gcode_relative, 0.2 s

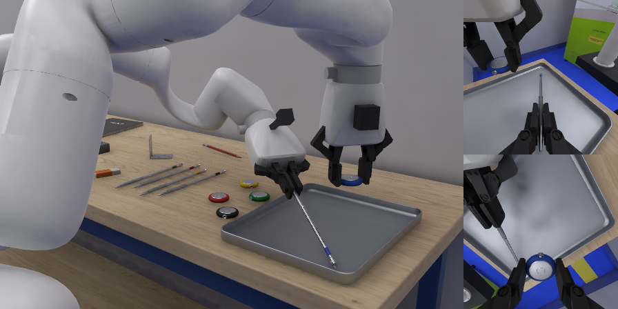R 650 -201 128, 0 0 -100, 89 -47 0, 44. L 619 -94 81, -34 -83 -44, -93 38 0, 7. Camera -8 -685 388, 61 74 -28, 77 -64 0

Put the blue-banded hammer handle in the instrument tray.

T1 G91 G1 X0.0 Y0.1 Z0.0 A0.0 B0.0 C0.0 S33.7
T2 G91 G1 X1.5 Y5.1 Z-17.5 A4.8 B-1.9 C0.1 S0.0
